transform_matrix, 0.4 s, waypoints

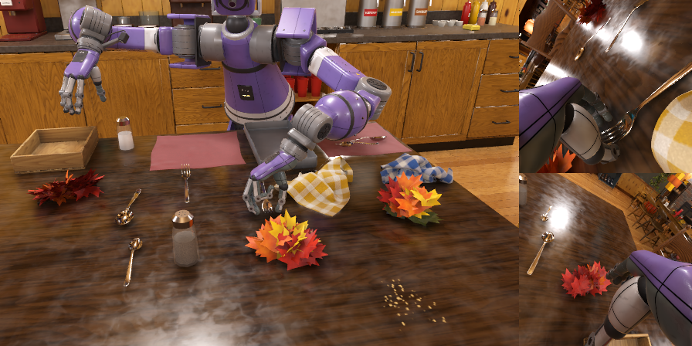R 497 -297 950, 0 0 -100, 100 0 0, 96, tips 15 -12 123, 21 106 124, 4 106 125, -13 107 122. L 604 222 768, 25 9 -97, -33 94 0, 36, tips 15 -21 124, 23 -72 126, 6 -72 126, -10 -40 66. Base. Camera 1397 418 1258, -87 -24 -44, -26 97 0
right matrix: 0.000 1.000 0.002 0.497 1.000 0.000 -0.001 -0.297 -0.001 0.002 -1.000 0.950; gripper: 0.096; thumb: 0.015 -0.012 0.123; index: 0.021 0.106 0.124; middle: 0.004 0.106 0.125; ring: -0.013 0.107 0.122
left matrix: -0.911 -0.332 0.245 0.604 -0.320 0.943 0.091 0.222 -0.261 0.005 -0.965 0.768; gripper: 0.036; thumb: 0.015 -0.021 0.124; index: 0.023 -0.072 0.126; middle: 0.006 -0.072 0.126; ring: -0.010 -0.040 0.066
base: 0.000 0.000 0.000

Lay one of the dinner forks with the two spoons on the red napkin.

right matrix: 0.000 1.000 0.001 0.497 1.000 0.000 -0.001 -0.297 -0.001 0.001 -1.000 0.950
left matrix: -0.911 -0.333 0.245 0.604 -0.320 0.943 0.093 0.222 -0.262 0.006 -0.965 0.767; gripper: 0.024; thumb: 0.015 -0.026 0.124; index: 0.023 -0.064 0.125; middle: 0.006 -0.065 0.126
